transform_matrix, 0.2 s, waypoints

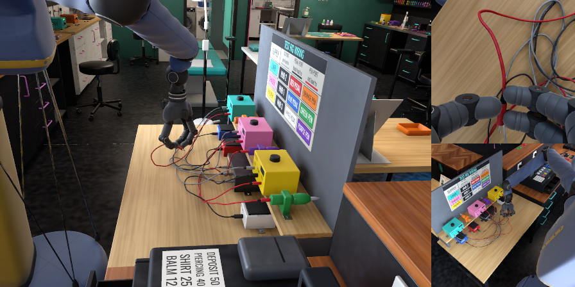R 568 -378 954, 1 -1 -100, 91 42 1, 1, tips 0 -13 159, 15 9 160, -15 11 160. Base. Camera 304 -1468 1501, 32 85 -43, 94 -33 5
matrix: -0.418 0.908 0.012 0.568 0.908 0.418 -0.005 -0.378 -0.010 0.009 -1.000 0.954; gripper: 0.001; thumb: 0.000 -0.013 0.159; index: 0.015 0.009 0.160; middle: -0.015 0.011 0.160
base: 0.000 0.000 0.000

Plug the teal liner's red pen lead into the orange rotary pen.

matrix: -0.570 0.822 0.016 0.604 0.822 0.570 -0.010 -0.338 -0.017 0.008 -1.000 0.960; gripper: 0.000; thumb: 0.000 -0.003 0.153; index: 0.015 0.001 0.156; middle: -0.015 0.002 0.156
